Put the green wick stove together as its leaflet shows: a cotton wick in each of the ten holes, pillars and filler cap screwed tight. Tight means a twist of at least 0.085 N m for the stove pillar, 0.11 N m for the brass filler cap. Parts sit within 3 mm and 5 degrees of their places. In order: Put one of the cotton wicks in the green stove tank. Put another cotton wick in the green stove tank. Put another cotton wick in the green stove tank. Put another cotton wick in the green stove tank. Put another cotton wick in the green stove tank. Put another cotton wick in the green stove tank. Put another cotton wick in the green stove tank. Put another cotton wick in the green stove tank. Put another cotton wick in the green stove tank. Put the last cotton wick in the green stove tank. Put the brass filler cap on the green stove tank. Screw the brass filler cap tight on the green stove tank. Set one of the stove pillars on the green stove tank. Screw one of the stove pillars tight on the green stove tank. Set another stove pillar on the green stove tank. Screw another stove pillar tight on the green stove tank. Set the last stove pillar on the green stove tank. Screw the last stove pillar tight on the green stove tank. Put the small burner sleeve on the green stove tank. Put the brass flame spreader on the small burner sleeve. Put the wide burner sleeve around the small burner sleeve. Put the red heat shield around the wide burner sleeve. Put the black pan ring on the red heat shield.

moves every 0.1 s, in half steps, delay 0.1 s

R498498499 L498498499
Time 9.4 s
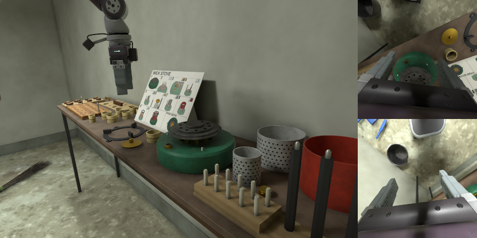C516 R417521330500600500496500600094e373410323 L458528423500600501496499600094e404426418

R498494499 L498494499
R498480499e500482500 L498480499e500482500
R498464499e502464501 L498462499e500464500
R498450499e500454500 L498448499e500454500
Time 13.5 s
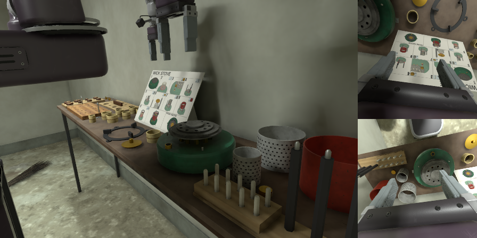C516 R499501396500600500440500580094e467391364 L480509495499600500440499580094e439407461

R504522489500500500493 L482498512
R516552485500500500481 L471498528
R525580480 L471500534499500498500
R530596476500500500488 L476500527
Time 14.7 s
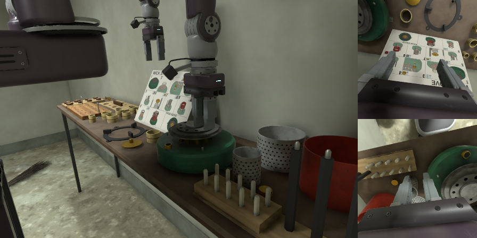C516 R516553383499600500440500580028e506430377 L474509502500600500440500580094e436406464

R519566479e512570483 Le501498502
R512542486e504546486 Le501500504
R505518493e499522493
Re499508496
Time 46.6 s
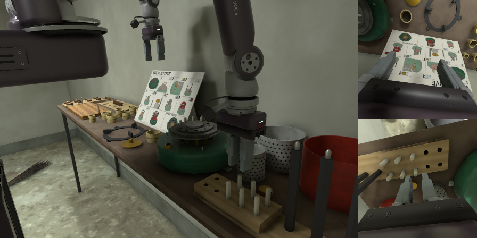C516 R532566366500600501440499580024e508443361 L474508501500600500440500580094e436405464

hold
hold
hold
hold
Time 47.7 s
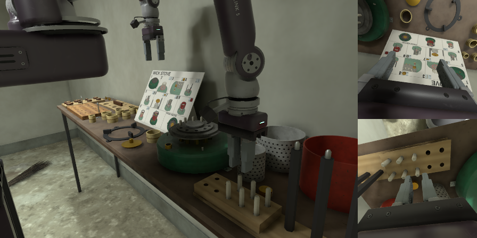C516 R532567365500600500440500580024e508444361 L474508502500600500440500580094e436405464

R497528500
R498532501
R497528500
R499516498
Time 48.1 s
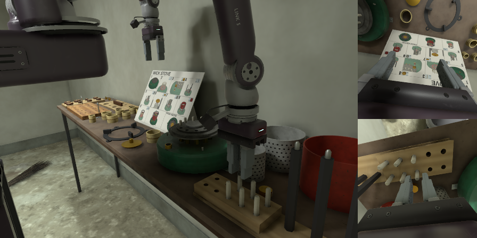C516 R532572365500600500440500580024e510448361 L473508502500600500440500580094e436405464

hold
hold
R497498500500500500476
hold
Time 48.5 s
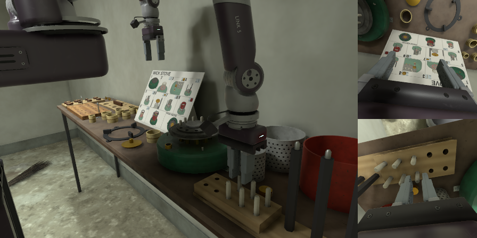C516 R532574365500600500440500580024e510450361 L473508502500600500440500580094e436405464

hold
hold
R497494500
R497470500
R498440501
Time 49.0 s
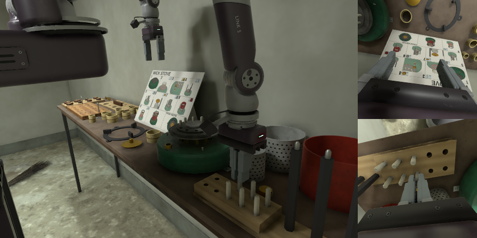C516 R532573365500600500440500580009e510448361 L474508502500600500440500580094e436405464

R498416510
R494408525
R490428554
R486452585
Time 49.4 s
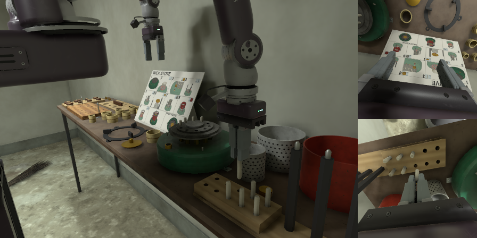C516 R531556369501600500440501580009e504434364 L473508501500600500440500580094e436405464

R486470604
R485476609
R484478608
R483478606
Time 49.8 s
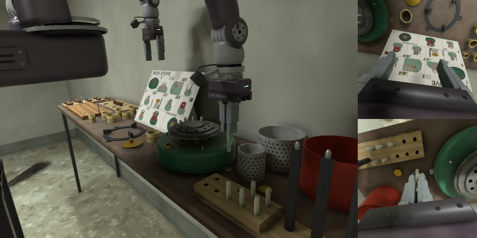C516 R529550390500600499440501580009e499431377 L474508502500600500440500580094e436405464

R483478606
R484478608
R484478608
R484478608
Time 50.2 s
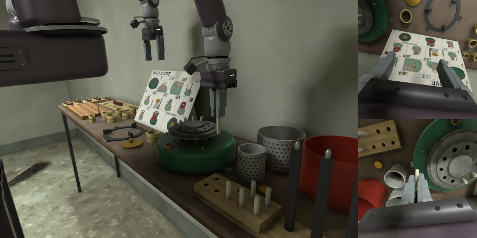C516 R526547409500600499440501580009e496431385 L473508502500600500440500580094e436405464

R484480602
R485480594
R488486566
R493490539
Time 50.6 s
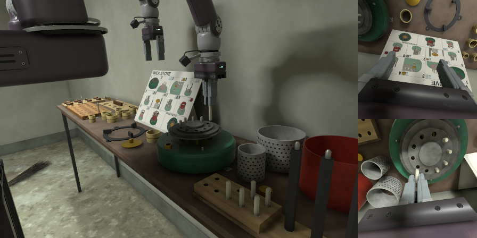C516 R523543431500600499440500580009e493433396 L473508502500600500440500580094e436405464

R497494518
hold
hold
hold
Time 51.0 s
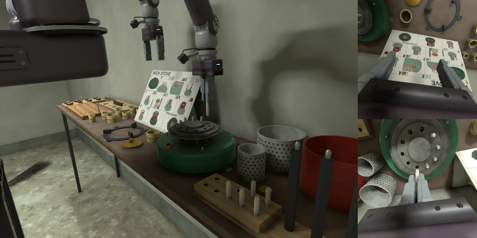C516 R523541436500600500440500580009e492434398 L473508502500600500440500580094e436405464

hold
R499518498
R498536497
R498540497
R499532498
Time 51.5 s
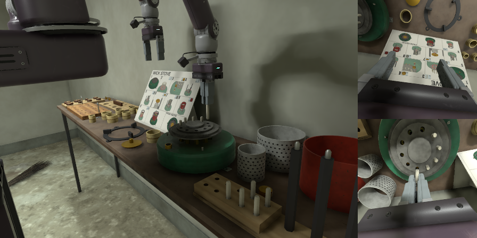C516 R522545436500600500440500580009e493437399 L473508502500600500440500580094e436405464

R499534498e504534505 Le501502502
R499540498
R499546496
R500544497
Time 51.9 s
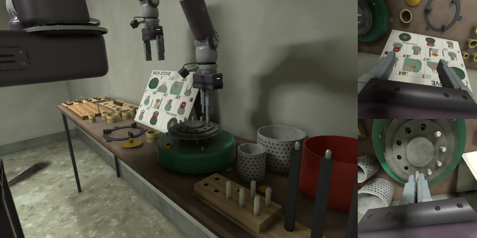C516 R522553436500600500440500580009e494443401 L473508502500600500440500580094e436405464

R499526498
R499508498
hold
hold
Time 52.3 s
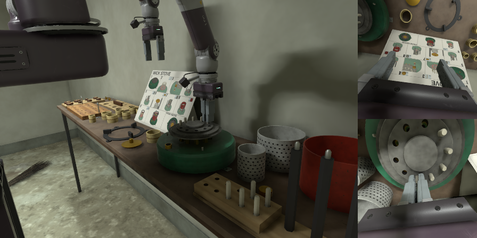C516 R523560436500600500440500580009e494448402 L473508502500600500440500580094e436405464

R497500497500500500510
R497500497500500500507
R500494497
R501472489
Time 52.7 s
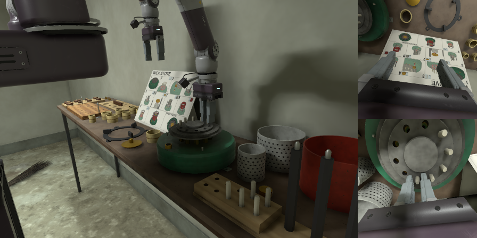C516 R522560436500600500440500580016e494448401 L473508502500600500440500580094e436405464

R499454473
R500470436
R501500402498500501503
R502518383
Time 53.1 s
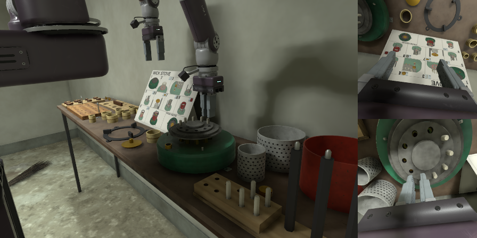C516 R523554430500600501440500580016e494441397 L473508502500600499440500580094e436405464

R502520381
R500520382
R499520380499502498503
R499520380
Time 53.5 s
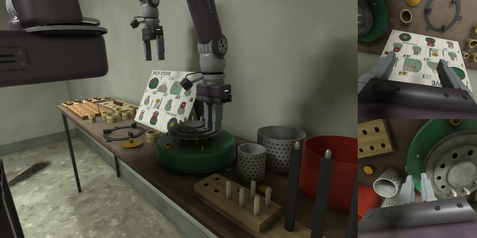C516 R523558406500600501440499580019e498439386 L474508502500600499440500580094e436405464

R500520382
R500520382
R502518383
R501518386
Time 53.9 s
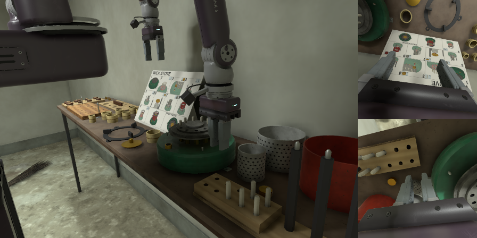C516 R523563379500600501440499580022e504439369 L473508502500600500440500580094e436405464

R500518398498500501503e512516432 Le503502500
R497514423
R500506452
R498502478
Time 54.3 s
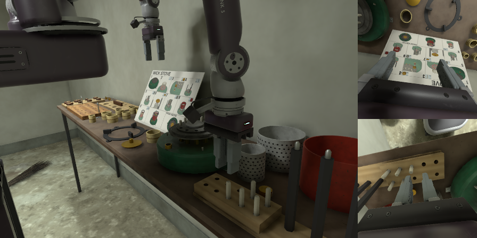C516 R524566362499600501440499580025e505442359 L474508501500600500440500580094e436405464

R499500493
R499500498499500498500
hold
hold
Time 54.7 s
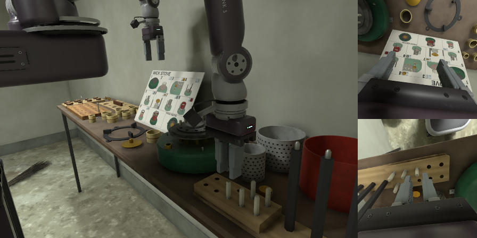C516 R524567359500600500440500580025e506442357 L474508502500600500440500580094e436405464

hold
R499514498
R499530498
R499534498
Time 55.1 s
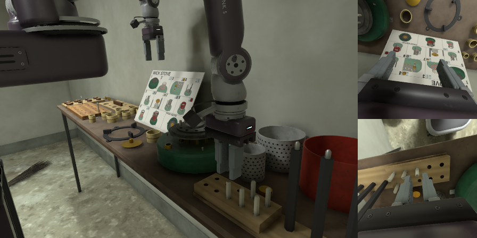C516 R524568359500600500440500580025e506443357 L473508502500600500440500580094e436405464

R497528497
R496514498
R497504500
hold
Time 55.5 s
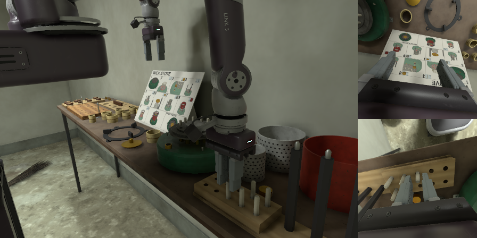C516 R524574359500600500440500580025e508449357 L474508502500600500440500580094e436405464

hold
R499498498500500500475
hold
hold
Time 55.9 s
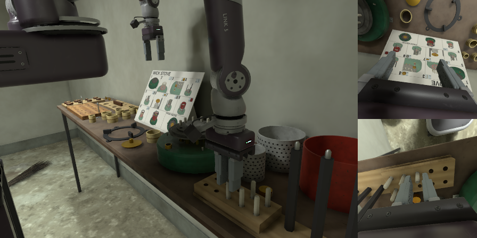C516 R524574359500600500440500580019e508449357 L473508502500600500440500580094e436405464

hold
R497494500
R498468501
R498440501
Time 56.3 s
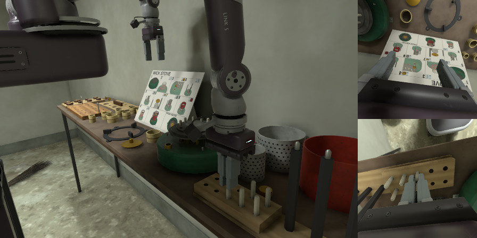C516 R524573359500600500440500580009e508448357 L474508502500600500440500580094e436405464

R496416511
R487408526
R477426554
R467452583
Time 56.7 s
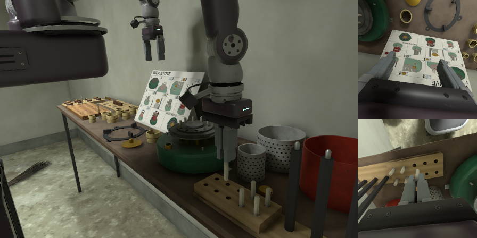C516 R522556362501600500440500580009e502434358 L473508501500600500440500580094e436405464

R463472601
R460478604
R460478604
R460478604
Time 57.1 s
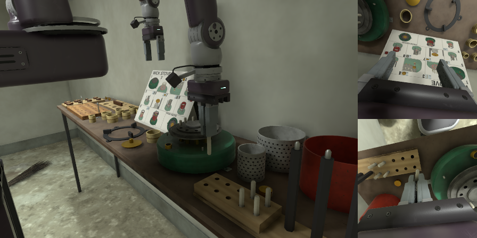C516 R515550383501600499440501580009e495428371 L474508502500600500440500580094e436406465

R460478604e458494554 Le502500499
R460478604
R460478604
R460478604501500502500
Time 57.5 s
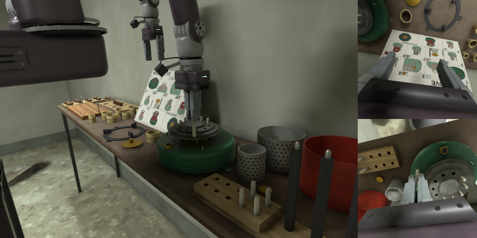C516 R507546404501600499440501580009e487426383 L473508502500600500440500580094e436405464

R462478600
R466482589
R474486564
R484490538
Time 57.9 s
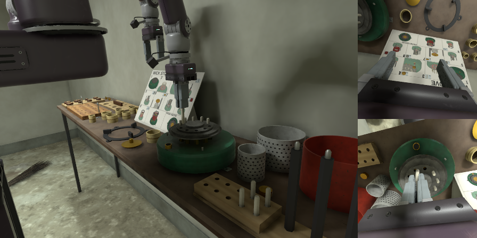C516 R500542424500600499440501580009e480426393 L473508502500600500440500580094e436405464

R492494519
hold
hold
hold
hold
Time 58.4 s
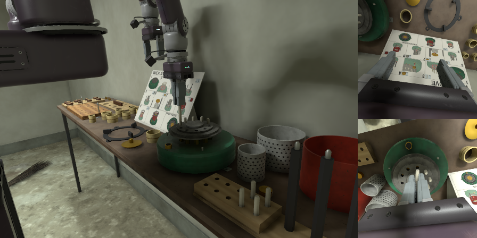C516 R499542428500600500440500580009e479426395 L473508502500600500440500580094e436405464

R500518497
R500536497
R500538497
R500532497
